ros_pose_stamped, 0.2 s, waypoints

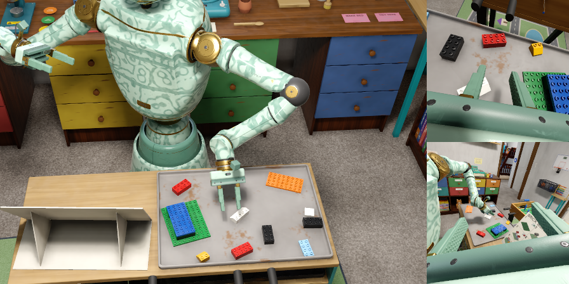R 416 -114 475, -7 99 -11, 91 11 39, 110. L 376 471 87, 61 46 -65, 59 -80 -1, 41. Base. Camera 1378 903 1490, -63 -31 -71, -47 88 2
right_pose: {position: {x: 0.4155, y: -0.1136, z: 0.4747}, orientation: {x: -0.387, y: -0.637, z: -0.544, w: 0.386}}
right_gripper: {position: 0.1100}
left_pose: {position: {x: 0.3755, y: 0.4713, z: 0.0871}, orientation: {x: -0.864, y: -0.281, z: -0.396, w: 0.136}}
left_gripper: {position: 0.0415}
base: {forward: 0.0000, left: 0.0000, turn_left: 0.000}

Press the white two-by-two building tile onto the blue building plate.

right_pose: {position: {x: 0.4157, y: -0.1136, z: 0.4746}, orientation: {x: -0.387, y: -0.637, z: -0.544, w: 0.386}}
left_pose: {position: {x: 0.3443, y: 0.5111, z: 0.0865}, orientation: {x: -0.868, y: -0.266, z: -0.399, w: 0.130}}
base: {forward: -0.0001, left: 0.0000, turn_left: 0.000}
